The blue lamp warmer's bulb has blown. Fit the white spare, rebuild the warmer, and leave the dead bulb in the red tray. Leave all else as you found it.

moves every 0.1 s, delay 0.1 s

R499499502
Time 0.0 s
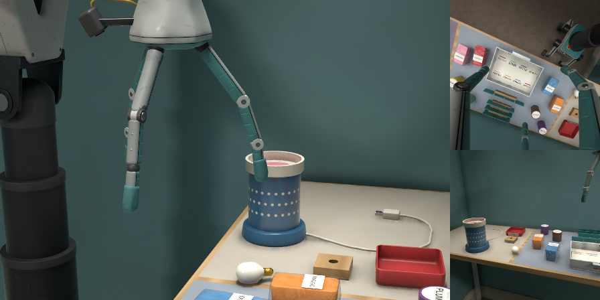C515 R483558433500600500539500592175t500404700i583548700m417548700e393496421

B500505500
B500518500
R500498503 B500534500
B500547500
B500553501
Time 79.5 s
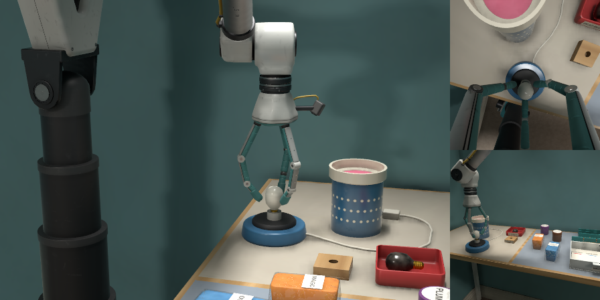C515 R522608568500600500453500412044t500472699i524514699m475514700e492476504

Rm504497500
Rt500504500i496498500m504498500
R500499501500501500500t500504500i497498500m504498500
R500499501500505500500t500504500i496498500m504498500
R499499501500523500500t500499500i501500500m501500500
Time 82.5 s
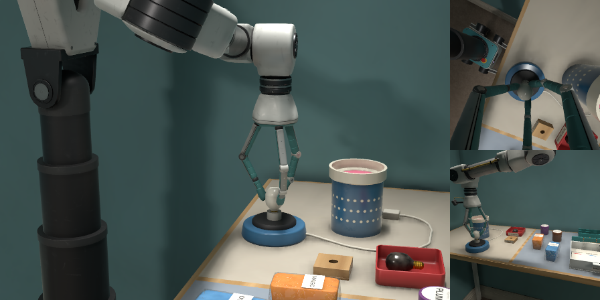C515 R522609568500600500590500456028t500480699i519503698m487517699e479515491

Ri481507496m507475494
Ri481510496
hold
Rt500510497i490501498m509486496
R499497500t500503499i495502499m502493499
R499492500t500499500i501500500m499500500
R500476501500499500500t500499500i500501500m498500500
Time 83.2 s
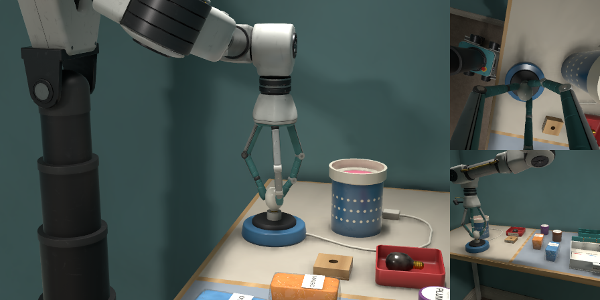C515 R522609568500600500583500445029t500480699i520501698m488519698e478517490

R500458501500497500500t500498500i500502500m497500500
R501446502500495500500t500498500i500502500m498501500e507469493
R503445503500494500500t500493500i505506500m493501500
R510454505500493501500t500488501i510511501m487501501
R520467507500493501500t500484501i513514501m483502501
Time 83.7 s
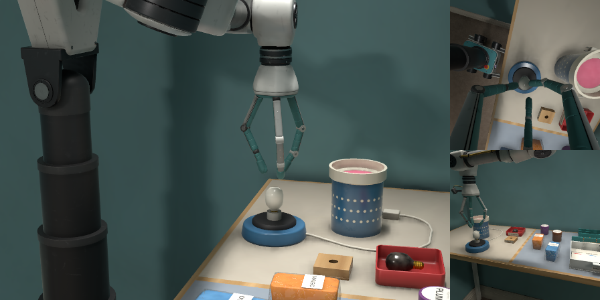C515 R522593568501600500586500449036t500475699i522505698m483520699e480508488

R534482509500492501500t500483501i515513501m482504501
R547494511500492500500t500483500i515512500m483506500
R556502513499491500500t500483500i515510500m483508500
R561505514500491499500t500483500i515510500m484508500
R562506514500491499500t500483500i515509500m484509500e521498544
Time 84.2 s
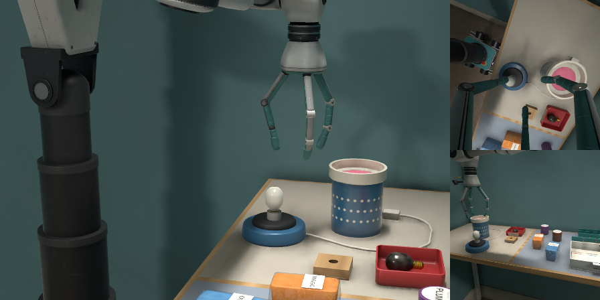C515 R537585571499600500591501459090t500448700i544525699m456526700e486502496

R560506513500491499500t500487500i512507500m488506500e519497545
R548505510500493499500
R533503508500495499500
R517501504
R507500502
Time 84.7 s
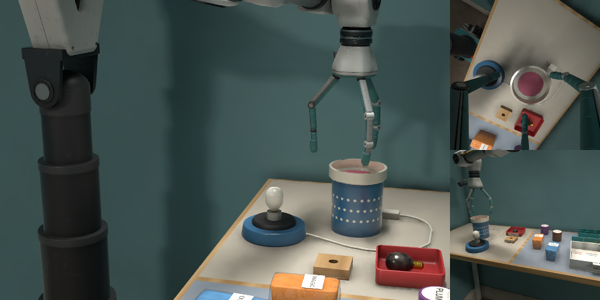C515 R560588576499600500595501470127t500430700i561535700m439535700e494502514

hold
hold
hold
R500516501499500499500
R501533500
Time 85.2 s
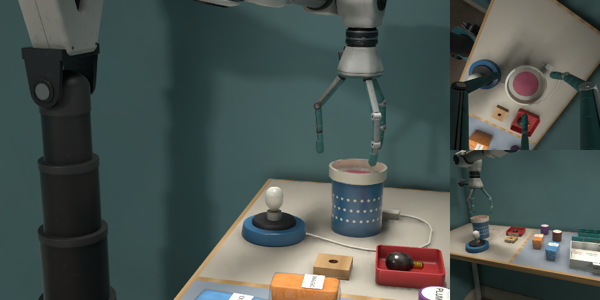C515 R562588576500600500596500471128t500430700i561535700m439535700e494502515

R500549500
R500551501e497526515
R499545501
R499534501
R499521501
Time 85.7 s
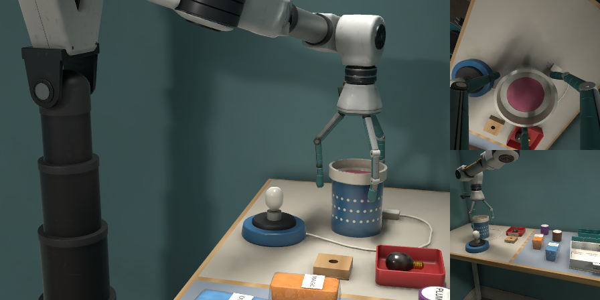C515 R563607576500600500596500471128t500430700i561535700m439535700e493511520

hold
hold
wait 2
Rt500503500i496498500m503498500
hold
Rt500503500i496498500m503498500
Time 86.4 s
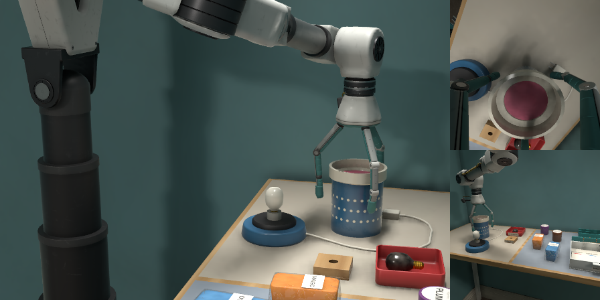C515 R563611576500600500596499471126t500430700i560534700m440534700e492514521

Rt500503500i496498500m504498500
Rt500503500i496498500
Rt500503500i496498500m504498500
Rt500503500i496498500m504498500
Rt500504500i496497500m504498500
Ri496497500m504498500
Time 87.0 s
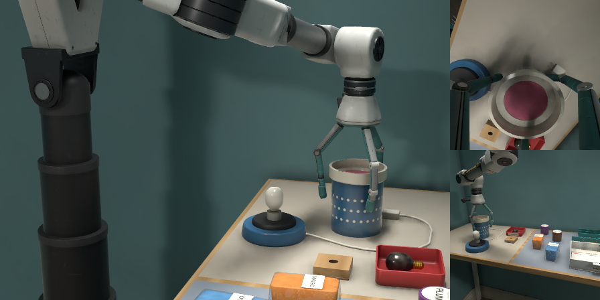C515 R563611576501600500596499471110t500437700i552530699m447530700e492514521

Rt500504500i496497500m504498500
Rt500504500i495498500m504498500
Rt500504500i499500500m504498500
Rt500504500m504498500
Rt500504500m504498500
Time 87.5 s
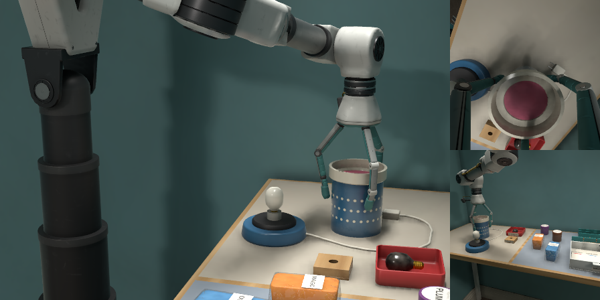C515 R563611576501600500596499471100t500443700i549528699m452528700e492514521

Rt500504500m499500500
Rt500504500m499500500
Rt500504500
Rt500503499i495497500m504498499
Rt500511499i484491499m515491499
Rt500519498i474485497m525485497
R500491501t500522497i471483496m528484496
R499477501
R499458501
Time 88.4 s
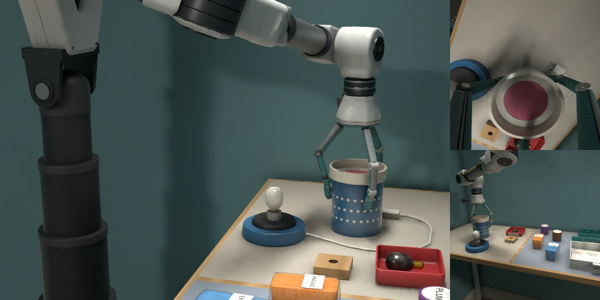C515 R563611576500600500596499471093t500449699i548528699m454526700e492514521

R498441501e506468485
R492433500i472482496
R484436499
R471448496
R457463493
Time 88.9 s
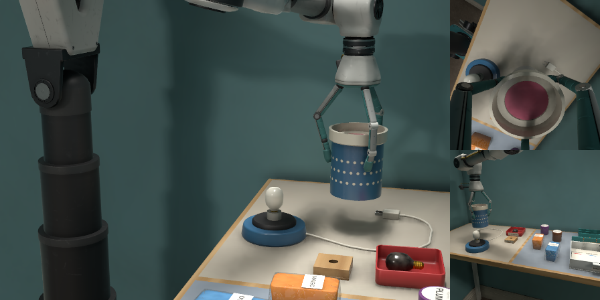C515 R561589575501600500596499471093t500450699i548528699m455527700e494502513

R445477490
R436488488e481496456
R434495488e479499458
R436501489e479502463
R445510491e481509472
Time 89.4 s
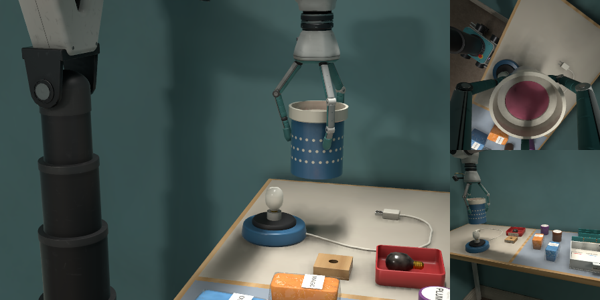C515 R539580571501600500596499471093t500450699i548528699m455527700e487499495

R458521494e485514482
R474535497e489521492
R487550499e492528500
R495551501e494528504
R498539502
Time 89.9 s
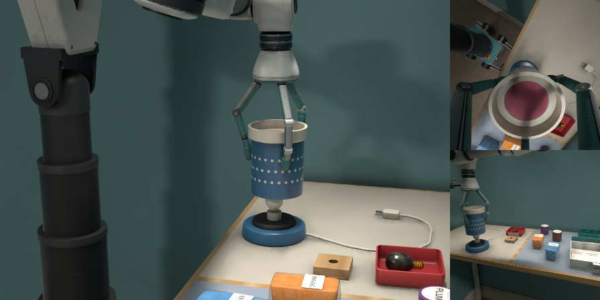C515 R522594568500600500596499471093t500450699i548528699m455527700e480508488

R499524502
R499515502
R499510501
R500505501
hold
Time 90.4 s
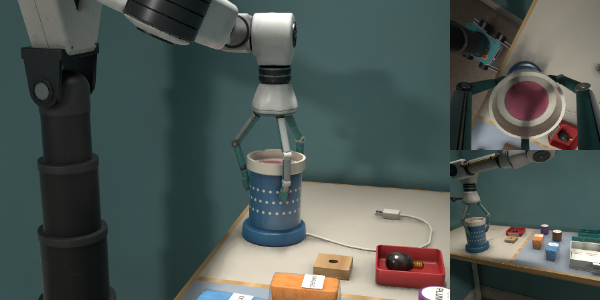C515 R522604568500600499596500471093t500450699i548528699m454527700e479512490

hold
R500499501
hold
R500500501t500511499i486491499m514493499
Rt500499500i500500501m500500501
Ri501500500m499500500
Rt500499500i501501500m499501500
Rt500499500i501501500m499501500
Rt500498500i502502500m498502500
Rt500491500i507504500m493504500
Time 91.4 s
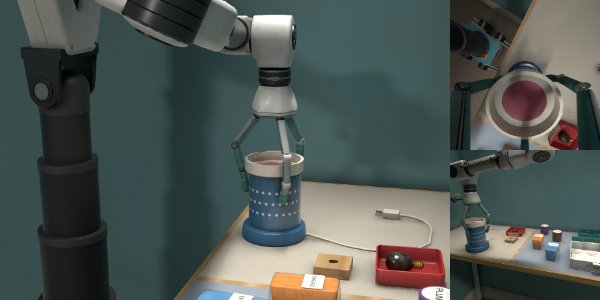C515 R522605568501600500596499471098t500446699i549528700m452527700e479513490

Rt500486501i511506500m489507500
Ri508505500
Rt500495500i504502500
hold
hold
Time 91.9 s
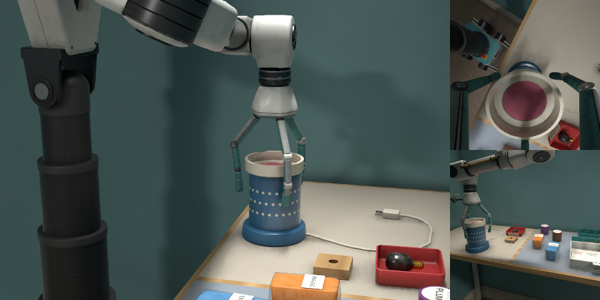C515 R522605568501600500596499471124t500432699i559534700m441534700e479513490

R500488501
R500466501
R500445501e505470492
R500434501e507463493
R499432502e506461493
R499432502
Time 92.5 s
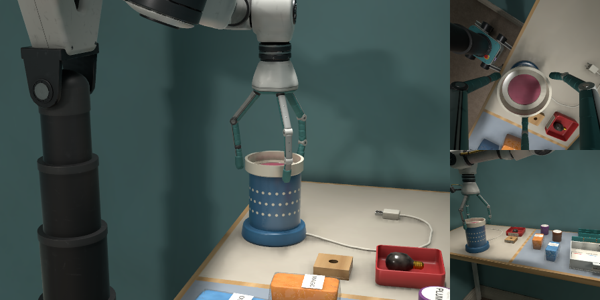C515 R522590568501600500596499471124t500432699i560534700m441534700e480505488

R499440501
R499455501
R499473501
R500486502
R500494501
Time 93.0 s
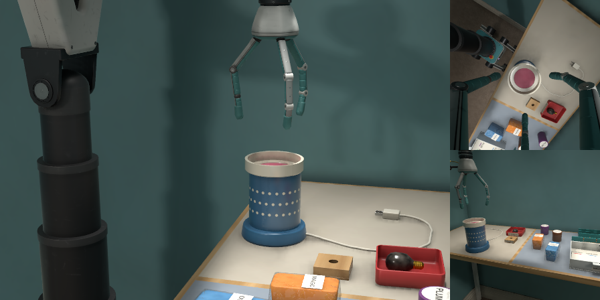C515 R522568568501600500596499471124t500432699i560534700m441534700e482493486

hold
R499499501
hold
hold
hold
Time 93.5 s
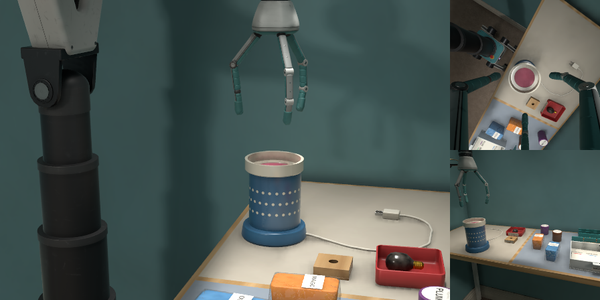C515 R522566568501600500596499471124t500432699i560534700m441534700e482492486

hold
hold
hold
hold
hold
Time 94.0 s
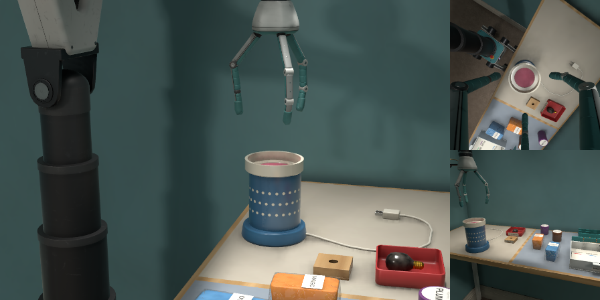C515 R522566568501600500596499471124t500432699i560534700m441534700e482492486

done
